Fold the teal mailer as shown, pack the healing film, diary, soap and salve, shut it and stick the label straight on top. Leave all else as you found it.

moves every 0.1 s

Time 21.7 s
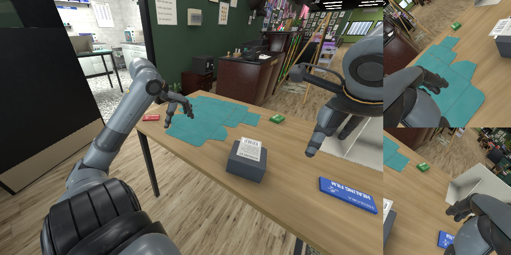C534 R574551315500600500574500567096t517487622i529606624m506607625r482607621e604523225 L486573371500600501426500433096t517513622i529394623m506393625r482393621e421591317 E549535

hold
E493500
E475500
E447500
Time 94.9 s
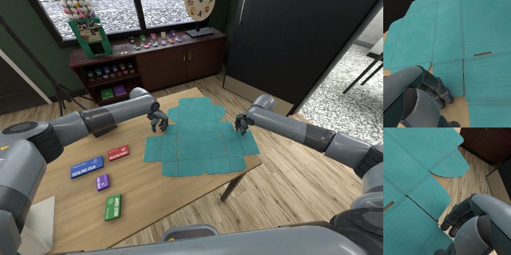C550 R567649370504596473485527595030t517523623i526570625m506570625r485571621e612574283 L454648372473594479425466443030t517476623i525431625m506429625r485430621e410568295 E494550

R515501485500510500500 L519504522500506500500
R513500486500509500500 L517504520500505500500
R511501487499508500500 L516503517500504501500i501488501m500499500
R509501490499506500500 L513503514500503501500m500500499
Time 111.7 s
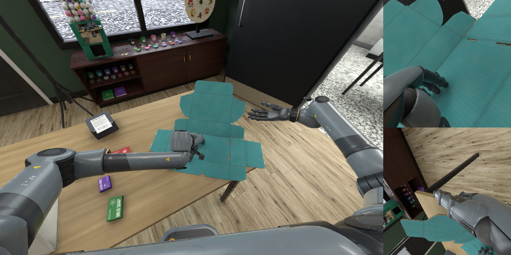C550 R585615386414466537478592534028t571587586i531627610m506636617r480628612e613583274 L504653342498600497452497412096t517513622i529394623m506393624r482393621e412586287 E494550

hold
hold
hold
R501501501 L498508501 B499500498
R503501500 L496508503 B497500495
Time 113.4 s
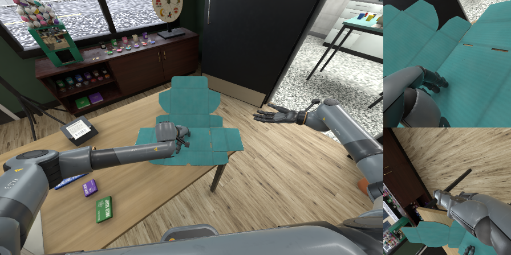C550 R591615383415466540480592534028t571587586i531627610m506636617r480628612e615582271 L485654355498600497464497407096t517513622i529394623m506390624r482393621e404583284 E494550

R497502503 L481509507496497501500e495493500 B490500482
R496501503500499500500 L482508505496497501500m500502501 B491500484
R495501504 L482508503496497501500 B493500486
R494501505 L483508502496497501500m500504501 B494500489
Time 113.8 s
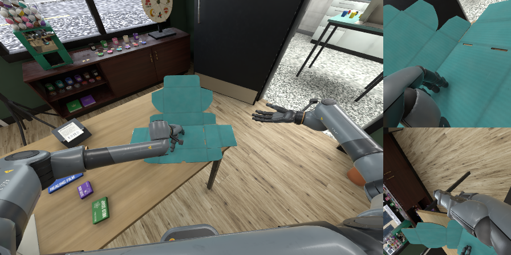C550 R589615383415466540480592534028t571587586i531627610m506636617r480628612e614582271 L478654357498600497469497405096t517513622i529394623m506389624r482393621e401582282 E494550

R493501506500499500500 L485508501496497500500m500505502 B496500493
R491501506500498500500 L486508500m500506502 B498500497
R489501507499498500500 L486508499496497501500m500508502
R490501507 L486508499m500509502
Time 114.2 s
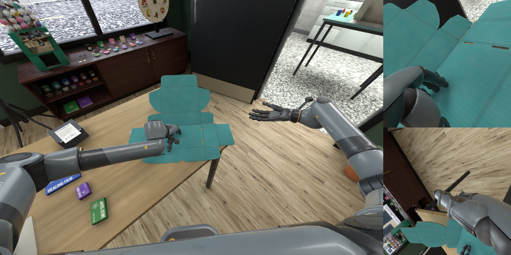C550 R585615385414466538479592533028t571587586i531627610m506636617r480628612e613583273 L474654357499600497471497404096t517513622i529394623m506388624r482393621e399581281 E494550

R494501504500499500500 L489508498m500510502
R496500502 L492508497m500511503
hold
Lm500512503
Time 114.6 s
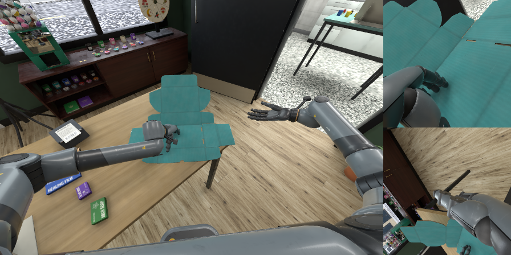C550 R584615386414466537478592534028t571587586i531627610m506636617r480628612e612583274 L472654357499600497471497404096t517513622i529394623m506388624r482393621e398581280 E494550

R500501501 Lm500513503
R501501500 L496508499m500514503
R500500500 Lm500515503
Lm500515502
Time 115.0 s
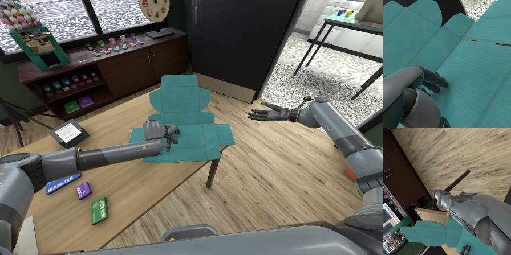C550 R585615386414466537478592533028t571587586i531627610m506636617r480628612e612583273 L473654357499600497471497404096t517513622i529394623m506390624r482393621e398581280 E494550

R497499500501499499500i501505497m500505496r499505496 L501499502500501500500m500515502
R490495497506495496500i501511492m500511491r499511491 L504492506500503500500m500514502
R482489493511491492500i502514487m500516485r498515486 L510484512499506500500m500505501
R473483488517486487500i502513486m500515484r498514485 L515474519499510500500m500493499
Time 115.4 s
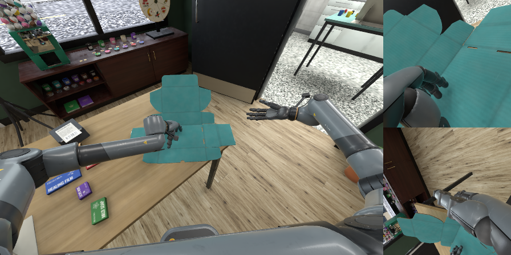C550 R579612383408470525483589542041t571587586i533640600m506650605r478641600e613583272 L476649360499600498464498407096t517513622i529394623m506404626r482393621e399579282 E494550

R467479484521482484500r499509490 L520467523500513500500m500490499
R463476482524479483500 L521463525501514500500m500491499
R460475482524479483500 L521463526501514499500
R459474482524479482500 L521463527500514499500e519472522
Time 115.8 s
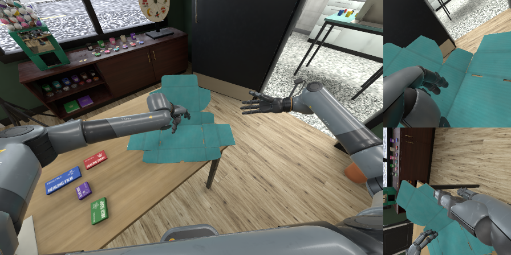C550 R562602374401494488488573567047t571587586i534646593m506656597r478648593e615580271 L485633372500600499445499416096t517513622i529394623m506393625r482393621e405569291 E494550

R459477481524479482500 L519465526500514500500e520473520
R463482478524480483500e505488502 L517470522501512500500e519480516
R469491474523481484500e506489497 L514479517501509499500
R478505467522482485500 L509491511501506499500
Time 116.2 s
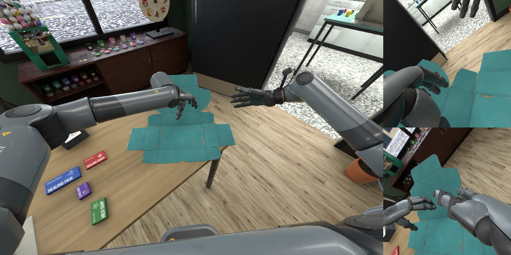C550 R549597364409524466482552584047t571587586i534646593m506656597r478648593e617575271 L491623380500600500433500426096t517513622i529394623m506393625r482393621e413560299 E494550

R485518461521483485500 L504503505
R489525457520483486500 L502510501500501500500
R491527456520484486500 L500513500
R491529455520484486500 L500514500
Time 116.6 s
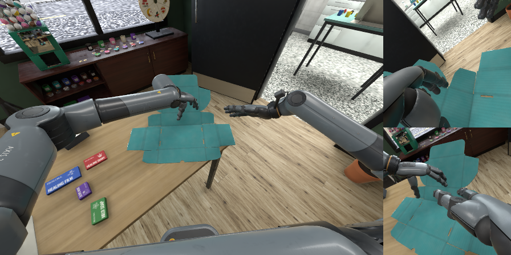C550 R544610344431559458468526591047t571587586i534646593m506656597r478648593e622573261 L492627382500600500431500428096t517513622i529394623m506393625r482393621e416562299 E494550

R491528455520484486500 L500514500
R490529456519484486500 L500513500
R487529457519485487500e507485478 L499513500
R481529460518487488500e504489484 L499513500
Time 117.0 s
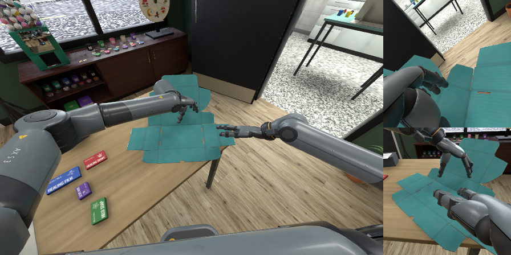C550 R540622327452581465453510587047t571587586i534646593m506656597r478648593e626567250 L492632382500600500431500428096t517513622i529394623m506393625r482393621e417565299 E494550

R475528464516488489500e500503489 L500512499
R469526469515490490500e495522491 L500510500
R466523474514491492500e484550482 L500509500
R472515484511493495500e466575466 L500505500
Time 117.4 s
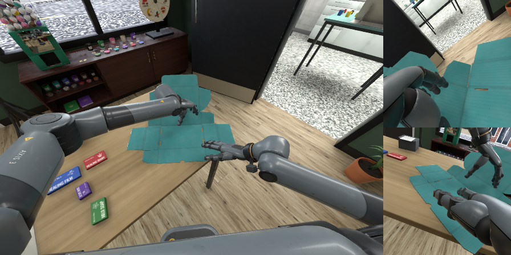C550 R527635312471594480439498579047t571587586i534646593m506656597r478648593e623578243 L492637382500600500431500428096t517513622i529394623m506393625r482393621e418567299 E494550

R484508491507496496500e448580454 L500503500
R492505494504498497500e446562459 L500502500
R492505494503499498500e454541470 L500502500
R492506495503498497500e465526480 L500502500
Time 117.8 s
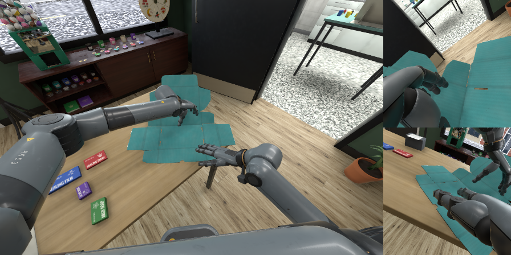C550 R523638310475596485436495577047t571587586i534646593m506656597r478648593e602604227 L493637382500600500431500428096t517513622i529394623m506393625r482393621e419567299 E494550

R491506494504498497500e475515485 L500503500
R491506494504498498500e484508489
R491506493503498498500e491504492 L500502500
R488508491504497497500 L500502500
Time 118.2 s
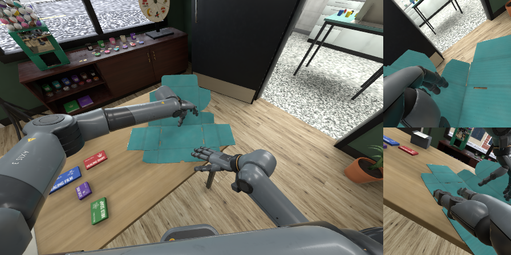C550 R519641307480597490434494575047t571587586i534646593m506656597r478648593e594609221 L492639382500600500431500428096t517513622i529394623m506393625r482393621e419568299 E494550

R478517484509495494500 L500506500
R468525478512493492500 L500509501
R466527479512494493500 L500509502
R472527485509495495500 L499509505
